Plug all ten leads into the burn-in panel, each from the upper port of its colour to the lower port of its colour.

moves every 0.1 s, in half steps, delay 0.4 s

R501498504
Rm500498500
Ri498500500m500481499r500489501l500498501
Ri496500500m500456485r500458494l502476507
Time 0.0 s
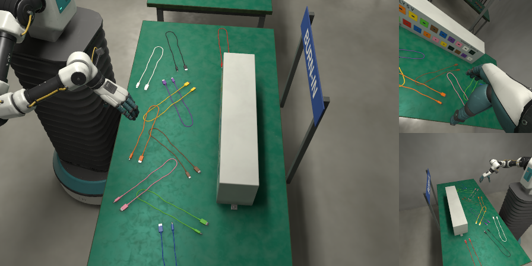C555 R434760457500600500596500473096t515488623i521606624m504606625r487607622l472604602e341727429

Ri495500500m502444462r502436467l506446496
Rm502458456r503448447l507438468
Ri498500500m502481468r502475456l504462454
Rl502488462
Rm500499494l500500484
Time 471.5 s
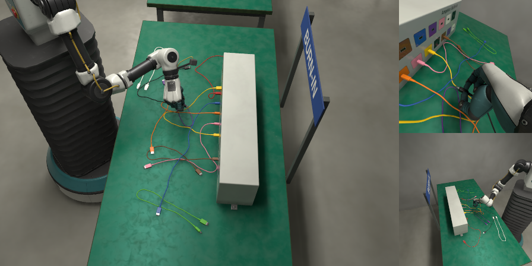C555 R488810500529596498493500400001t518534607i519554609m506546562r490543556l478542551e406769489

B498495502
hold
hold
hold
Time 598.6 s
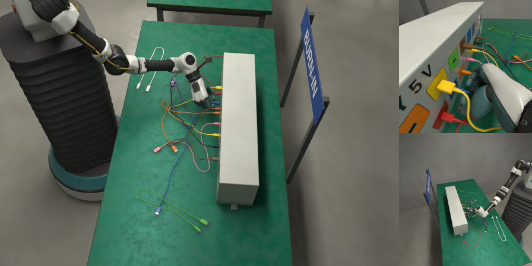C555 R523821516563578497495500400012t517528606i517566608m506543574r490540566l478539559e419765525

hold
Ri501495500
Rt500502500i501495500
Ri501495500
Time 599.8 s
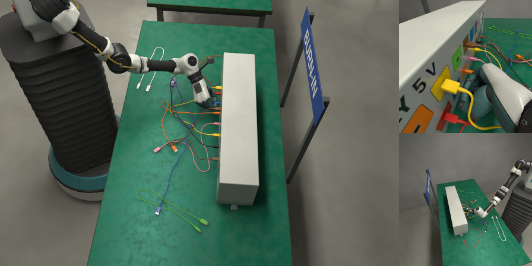C555 R525822515563578497495500400000t517534607i518557609m506543574r490540566l478539559e421764526

Rm500500497r500500497l500500498
R500496500t504527479i506474478m500500497r500500497l500500498
Ri507473478m500500497r500500497l500500498
hold
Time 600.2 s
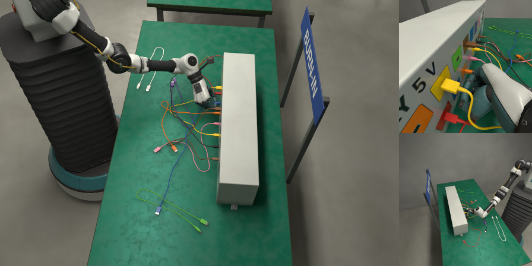C555 R525822515563578497495500400000t517535607i519556608m506543571r490540564l479540557e421764526

Rt505527479m500500497r500501497l500501498
R502498499
R504496500
R505496502498502501500t505528478m500501498r500501498l500501498
R508496504498504501500
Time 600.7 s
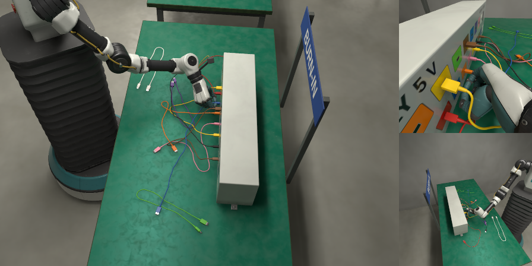C555 R525822516563578497495500400000t517536607i518556609m506543566r490540559l479540554e421764526

R509494501500500500500
R511494500500496500500m500501499r499502499
R513494500500498500500
R513494501499504498500
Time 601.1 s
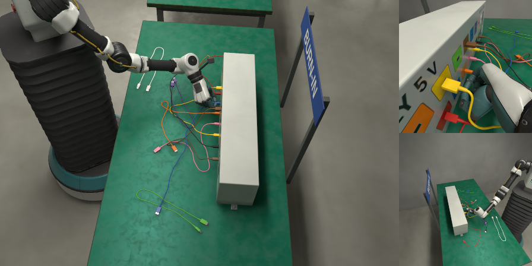C555 R525822516563578497495500400000t517536607i518556609m506544564r490541557l478541552e422764526

R515494501499502498500
R515492501500496500500
R515492501
R516494503500500500500
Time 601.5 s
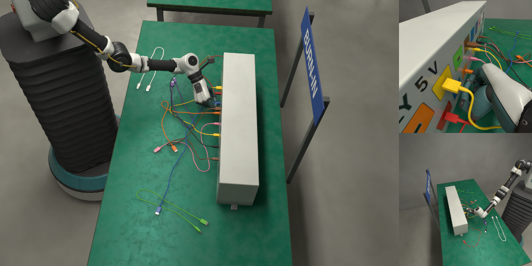C555 R525822516562578497495500400000t517536607i518556609m506545563r490543556l478542551e422763526

hold
hold
hold
R515492501
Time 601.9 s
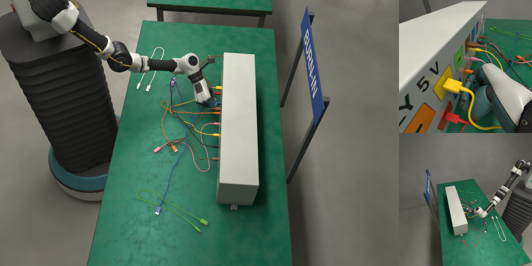C555 R526822516562578497496500400000t517536607i518556609m506545563r490543556l478542551e422763526

R517490500
R517492500501496497500
R518494497501494497500
R516496498500498500500
R517498500500504500500
R518498504500508500500
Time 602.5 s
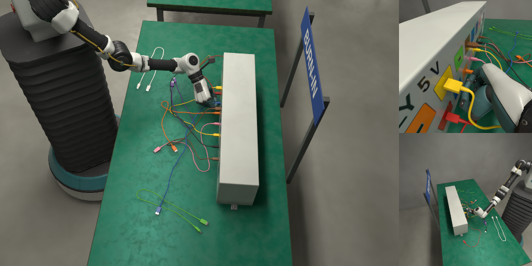C555 R526821516562578497495500400000t516537607i518556609m506545563r490543556l478542551e423763527

R518496504500508500500
R518494502502502499500
R517494500502496499500
hold
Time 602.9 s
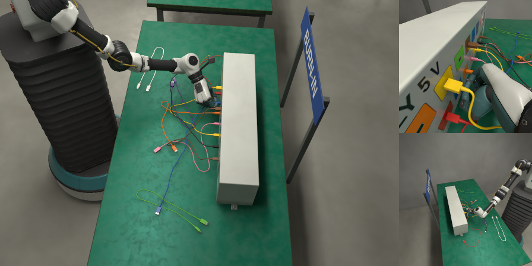C555 R526822516563578496495500400000t516537607i518556609m506545563r490543556l478542551e423763526

hold
R517494500500498500500
hold
hold
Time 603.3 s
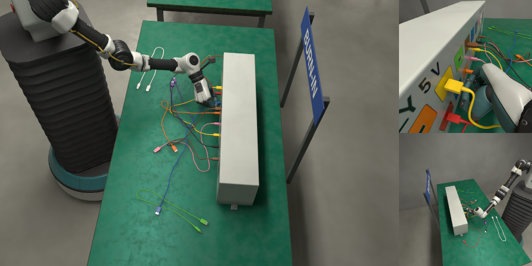C555 R526822516562578496494500400000t516537606i518556609m506545563r490543556l478542551e424762527

R511496500
R504496500
R498498501
R494498500
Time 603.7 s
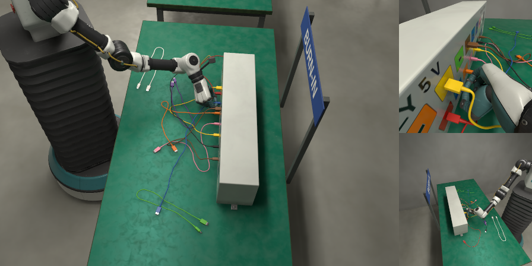C555 R526822516562578497495500400000t516537606i518556609m506545563r490543556l478542551e423762527

hold
R494498502
hold
hold
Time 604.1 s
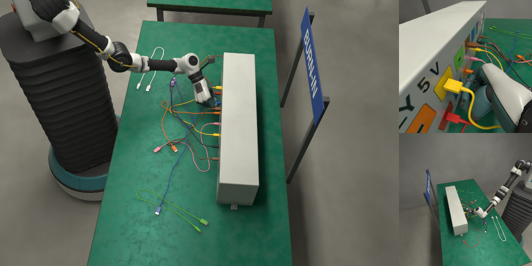C555 R526821516563578497495500400000t516537607i518556609m506545563r490543556l478542551e422763526

hold
Rt504526480i506474478m500500501
Rt503517489i504484488m500499504r500500503l500499501
R496496500t501501497i501500496m500500507r501496505l501498505
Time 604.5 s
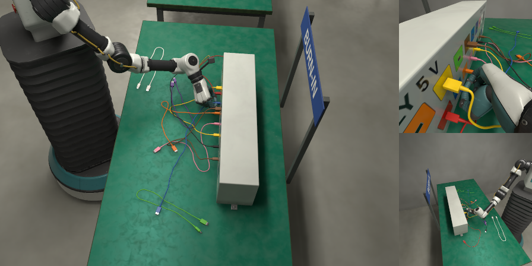C555 R525822516563578497495500400000t517537607i518556609m506545563r490543556l478542551e422764526

Rt500492499i499509499m500499510r500499507l501498508
Rt500491500i499511500r500499504
Rt499490501i498510500m500499504r500500503l500499504
Rt499493501i499503500m500500502r500500502
Rr500500502
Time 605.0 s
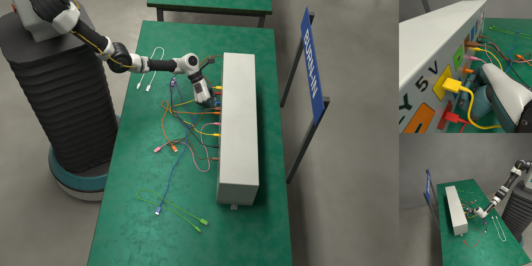C555 R525822516562578497495500400000t518536607i519556608m506544566r490542558l478541552e421764526

R496494501r500500502
R485486501t500501500i500499500
R474480499
R472478493t500503500r500500501
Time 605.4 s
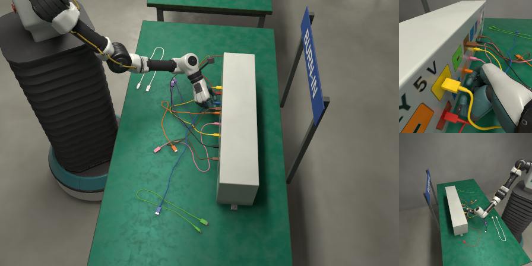C555 R525822516562578497495500400015t517525607i517567607m506544574r490541564l478539559e421764526

R473482485500500504500
R479486474501500508500
R485488467499500509500
R489490464499500509500
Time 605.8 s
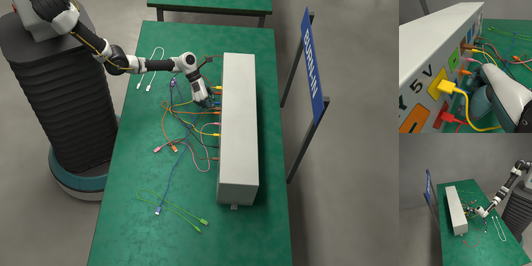C555 R523820516562578497495500400015t517525607i517566608m506544574r490541565l478539559e418766525

R489492472500500506500
R493492486501500504500
hold
hold
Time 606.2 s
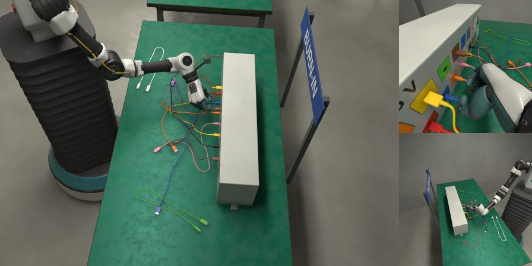C555 R518818510558581497495500400013t517527607i517566608m506544574r490541566l478539559e414769520

hold
R475492501499500503500
R447486501500500506500
R420476504500500511500
R407464509500500513500
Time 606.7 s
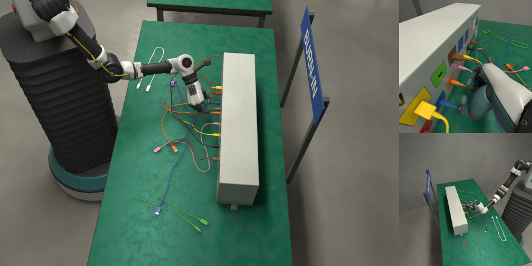C555 R517817507556583498495500400013t517527607i517566608m506544574r490541566l478539559e414769517

R409456513500494517500
R420456515500486517500
R449470513499476515500
R473488508499468509500i500501500
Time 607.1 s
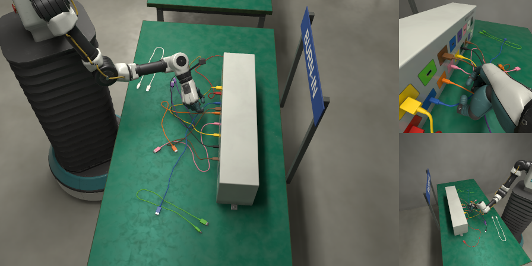C555 R508815507553585497495500400013t517527607i517566608m506544574r490541566l478539559e406772514

R491496504498464505500
R495500504500462504500
R497500503499462503500
R497500503499462503500
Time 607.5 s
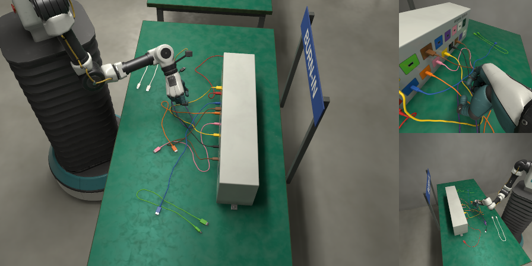C555 R493808510545590501501500400013t517527607i517566608m506544574r490541566l478539559e394775511

R497500503499462503500
R497500503499462503500
R497500503499462503500
R498500505499464503500
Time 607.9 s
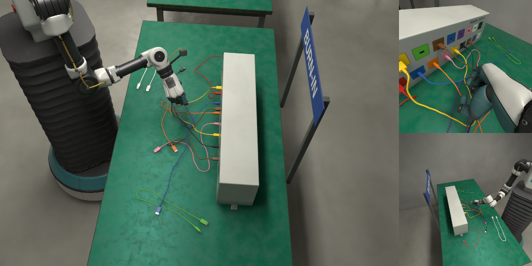C555 R491808511538592512530499405013t517528607i517567608m506544574r490541566l478539559e389776504

R498500505499464503500
R498500505499462503500
R497500503499462503500
R497500503499464503500
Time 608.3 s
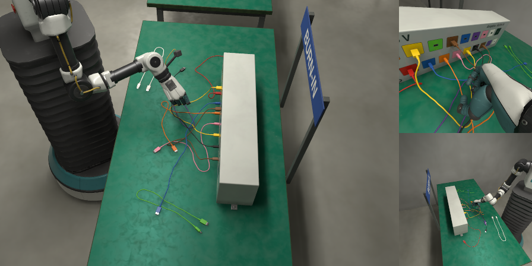C555 R490809511532592520554499416013t517528607i517567608m506544574r490541566l478539559e385774495

R497500503499472503500
R498498505498480501500
hold
R499498503500496500500
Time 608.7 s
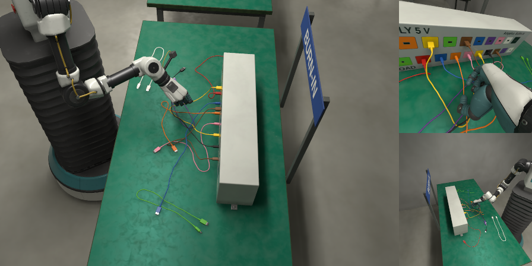C555 R489809512525593526572500431013t517528607i517567608m506544574r490541566l478539559e384771486

hold
hold
hold
hold
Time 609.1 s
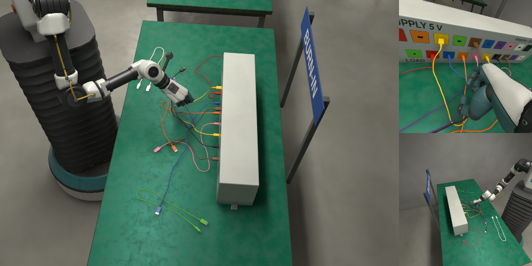C555 R489810513519594529584500445013t517528607i517567608m506544574r490541566l478539559e384769481

R501496502
B498498503
B493494509
B488489515
B483485521
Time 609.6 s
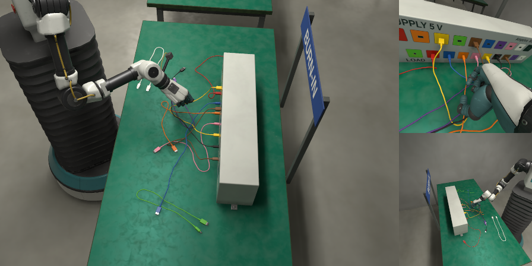C555 R488810513519594529584500445013t517528607i517567608m506544574r490541566l478539559e384769480

B479481526
B475478531
B472475535
B470473538
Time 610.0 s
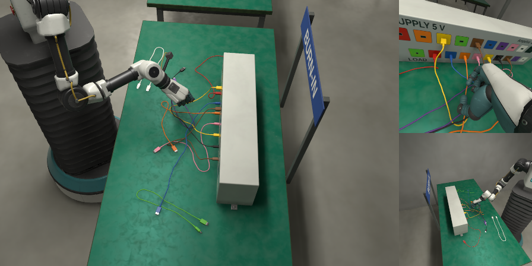C555 R489810513518594530585500448013t517528607i517567608m506544574r490541566l478539559e385769477

B469471540
B468470542
B467469542
B468470541
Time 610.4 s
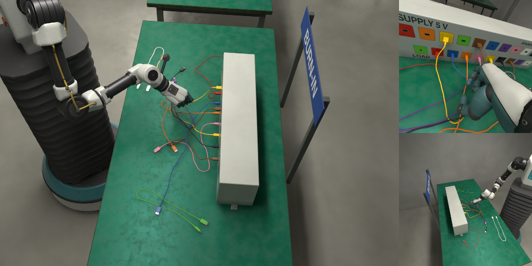C555 R487810512515594531590500457013t517528607i517567608m506544574r490541566l478539559e387769467

B469472539
B471473537
B474476534
B477479530
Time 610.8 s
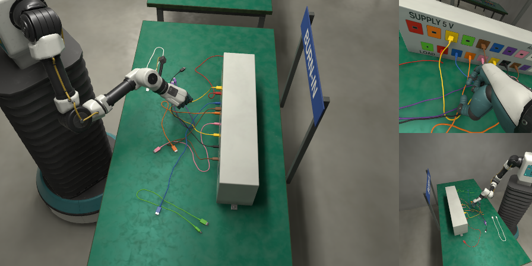C555 R485809511511594533594500467013t517528607i517567608m506544574r490541566l478539559e392769454

B481483524
B485486519
B489491513
B494495507
